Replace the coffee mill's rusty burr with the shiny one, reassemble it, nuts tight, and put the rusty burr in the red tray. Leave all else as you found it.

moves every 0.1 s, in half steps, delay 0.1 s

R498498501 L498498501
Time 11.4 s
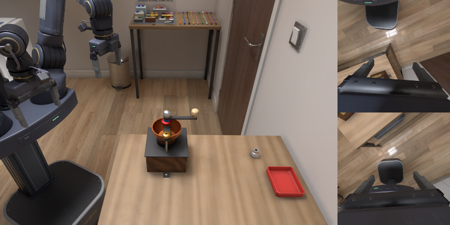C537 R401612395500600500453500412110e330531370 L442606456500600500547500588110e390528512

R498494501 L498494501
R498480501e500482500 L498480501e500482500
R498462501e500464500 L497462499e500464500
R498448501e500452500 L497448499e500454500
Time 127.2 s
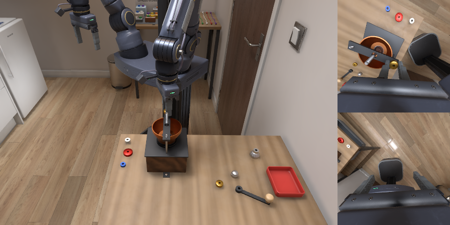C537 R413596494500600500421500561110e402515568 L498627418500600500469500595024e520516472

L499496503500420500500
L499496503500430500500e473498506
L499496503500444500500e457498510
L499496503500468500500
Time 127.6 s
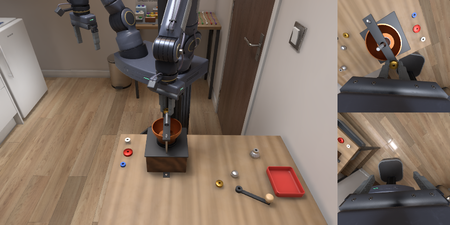C537 R413596494500600500421500561110e402515568 L498627418500600500413500550024e516515473

hold
hold
L501484502500504500500e496496509
L505470502500506500500e495492516
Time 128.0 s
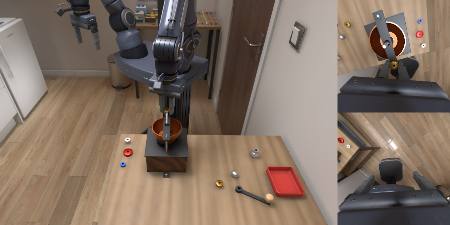C537 R413596494500600500421500561110e402515568 L498627418500600500407500537024e512515474

L529470495500514500500e502492515
L559482488500522500500e514498504
L593502478500534500500
L617522472500546500500
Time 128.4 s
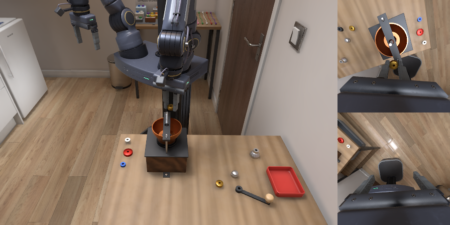C537 R413596494500600500421500561110e402515568 L503622417500600500411500546024e513514477

L623538471500558500500
L621548472499568498500
L616558475499580498500
L612566475500586500500
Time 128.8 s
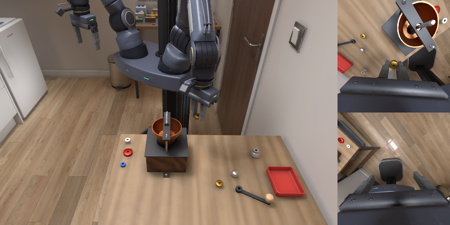C537 R413596494500600500421500561110e402515568 L528629410500600501436500577024e520518468

L606576476500582500500
L600586479498574501500
L586598482498562501500
L570604486497550499500
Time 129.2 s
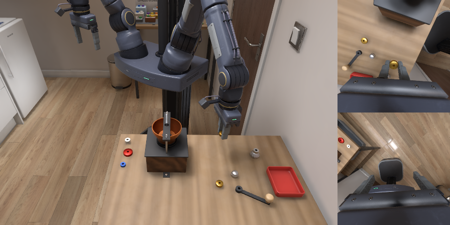C537 R413596494500600500421500561110e402515568 L549645405500600501487499599024e530529454

L544594492499538498500
L521576497499528498500
L505552502500516500500
L499530503498506501513
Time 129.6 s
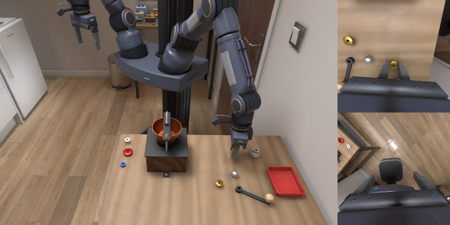C537 R414596493500600500421500561110e402515568 L560665402500600501517499599024e538543444

L499512503
hold
hold
hold
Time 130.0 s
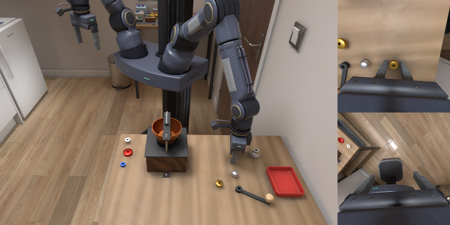C537 R414596494500600500421500561110e402515568 L560669403500600500519500598035e539546442

hold
L499482503500502500500
L499460503500506500500
L494422501500514500500
L483396503500524500500
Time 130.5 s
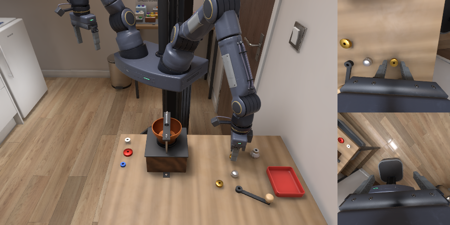C537 R414596493500600500421500561110e402515568 L560664403500600500522500597037e539543444

L464380502500538500500
L443382504500550500500
L422386504500564500500
L411396504500574500500
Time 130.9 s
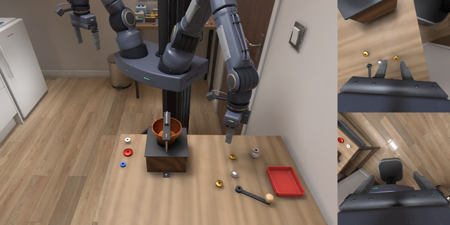C537 R414596494500600500421500561110e402515568 L551640402500600499550501587037e536529456

L402408504502582499500
L392414503502588499500
L387426503500580500500
L380432502500572500500
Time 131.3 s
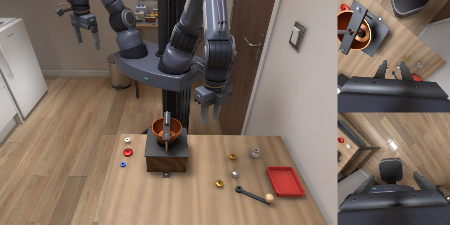C537 R413596494500600500421500561110e402515568 L533623403501600500586500551037e533520467

L378444503500556500500
L378456503501546502500
L397478504501532502500
L422502504500520500500
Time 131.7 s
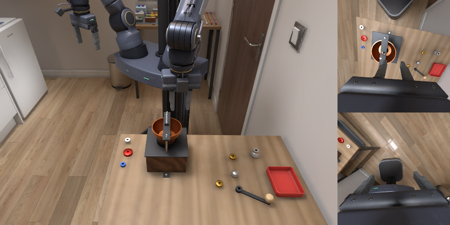C537 R413596494500600500421500561110e402515568 L508611403500600500600500509037e529518470

L458536503500510500500
L485564502
L499578503
L502572503e495522466
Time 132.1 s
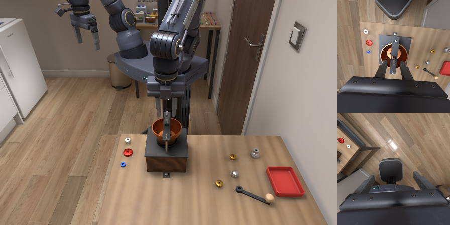C537 R413596494500600500421500561110e402515568 L497618403501600500600499499037e525520465

L502552503
L501532502500500500478
hold
hold
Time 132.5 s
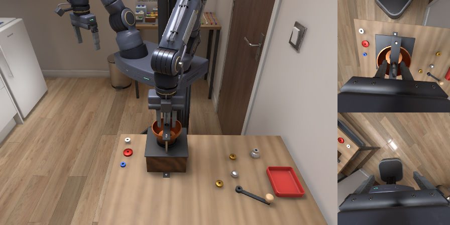C537 R413596494500600500421500561110e402515568 L497630403500600500600500499037e524523460

L501498502498500501500
hold
hold
hold
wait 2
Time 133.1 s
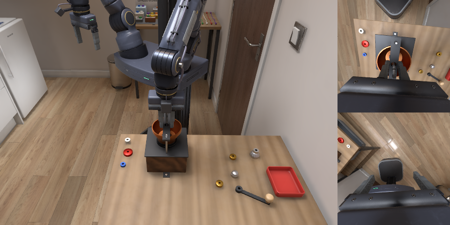C537 R413596494500600500421500561110e402515568 L498630403500600500600500499024e524524460

L499480503
L499458503
L501422502
L502400503
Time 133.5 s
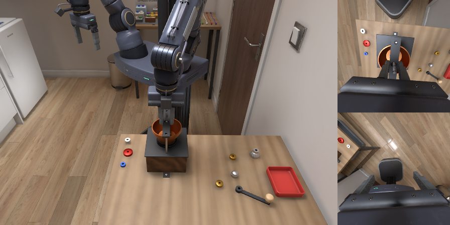C537 R413596493500600500421500561110e402515568 L497626403500600500600500499024e524522462

L508408502
L523442504
L557484500
L590520501
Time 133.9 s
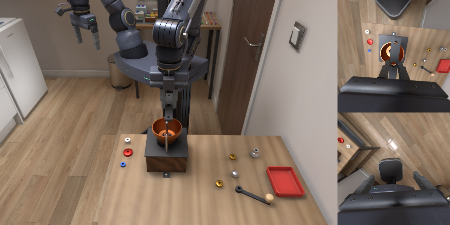C537 R413596494500600500421500561110e402515568 L500609403500600500600500499024e528518469

L610552501
L612570500
L606586501
L601598501
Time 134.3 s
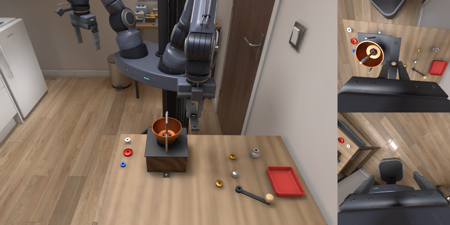C537 R414596494500600500421500561110e402515568 L523621403500600500600500499024e533519469

L589606503
L579612502
L561622503
L544624501
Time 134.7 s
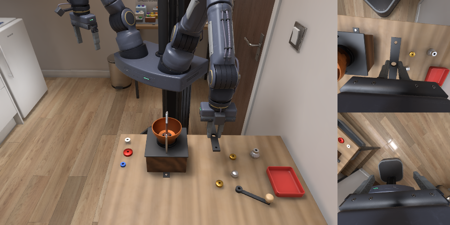C537 R414596494500600500421500561110e402515568 L541645403500600500600500499024e536527458

L523608501
L508584502
L500554504
L499534503500500500513
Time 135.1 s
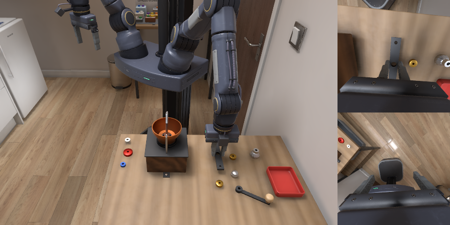C537 R414596493500600500421500561110e402515568 L545665403500600500600500499024e539540446

L498512501
L498502501
L499498503
hold
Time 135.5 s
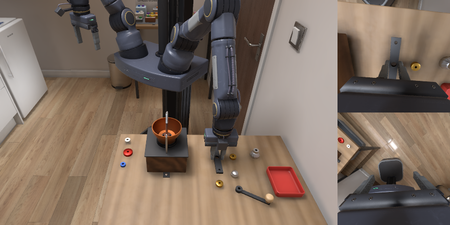C537 R414596494500600500421500561110e402515568 L545669403500600500600500499032e539544444

hold
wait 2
L499478503
L499454503500500500540
L497418502500500500540
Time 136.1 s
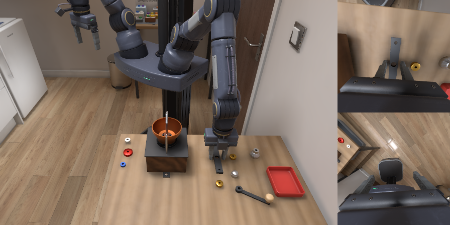C537 R414596494500600500421500561110e402515568 L545669403500600500600500499037e539543444

L489390501500500500540
L479370503500500500540
L467364502500500500540
L452368504500500500540
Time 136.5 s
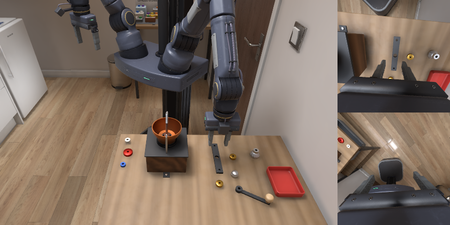C537 R414596494500600500421500561110e402515568 L543647403500600500600500499052e537530455

L437376503500500500540
L419388502500500500529
L401402502
L383424503
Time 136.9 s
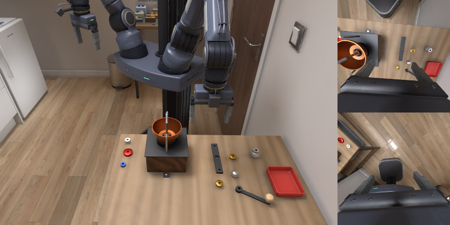C537 R413596494500600500421500561110e402515568 L533625403500600499600500499103e534520468

L377450504
L379484505
L396516503
L437550503
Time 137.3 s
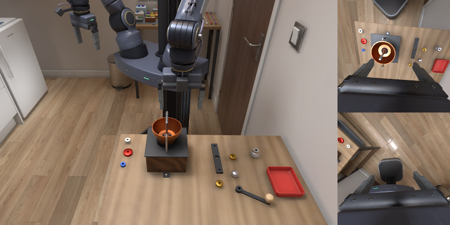C537 R413596494500600500421500561110e402515568 L509611403500600500600500499110e529518470

L472572504e483522461
L497582504
L501580502
L501560502
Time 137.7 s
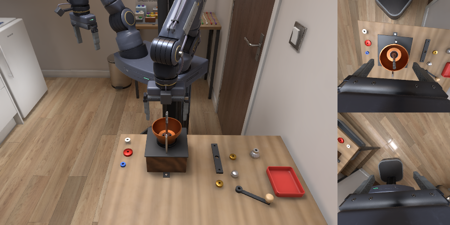C537 R413596494500600500421500561110e402515568 L497624403500600500600500499110e525522462

L501534502500500500483
L502514503
L501502502
hold
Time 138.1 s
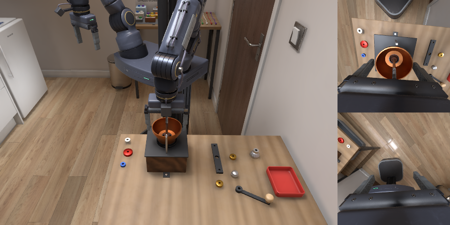C537 R413596494500600500421500561110e402515568 L497633403500600500600500499110e523525458

hold
hold
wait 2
L499480503
L499456503
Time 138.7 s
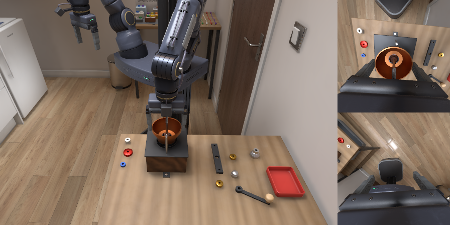C537 R413596494500600500421500561110e402515568 L497633403500600500600500499102e523525458

L501418502
L501390502
L499374503
L498380501
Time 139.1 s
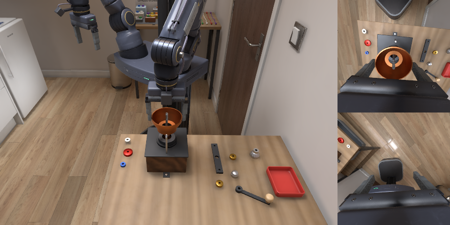C537 R413596494500600500421500561110e402515568 L498619403500600500600500499102e526520465

L493408495500498500500
L483448482500494500500
L461490458500486500500
L441526434500476500500
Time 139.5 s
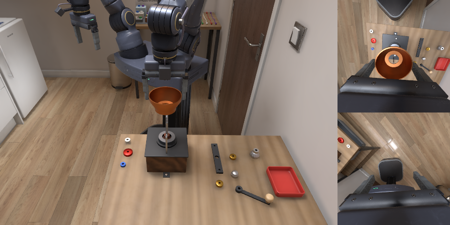C537 R413596494500600500421500561110e402515568 L497601402500600500600500500102e527518469

L431556421500464500500
L428576419500452500500
L434588427498444501500
L440598433497442499500
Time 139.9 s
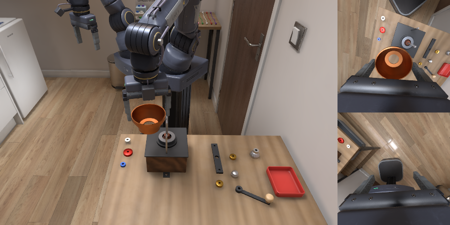C537 R413596493500600500421500561110e402515568 L482610386500600501597499525102e513528454

L445608439497444499500
L452616447498452501500
L463624459498462501500
L475624471498474501500
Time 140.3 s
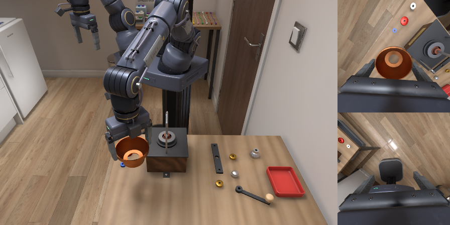C537 R413596494500600500421500561110e402515568 L472629374501600501582499557102e500547440

L487610484498484501500
L495588496
L501558502
L501534502498498501510
